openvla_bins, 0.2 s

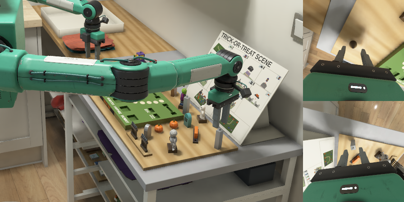R 225 68 1650, -5 89 45, -69 30 -66, 36. L -257 -193 2199, -4 89 45, 73 33 -60, 50. Base. Camera 1709, 5 -89 -45

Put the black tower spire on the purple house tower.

128 128 128 128 128 128 83 128 130 129 129 129 128 115 128 128 128
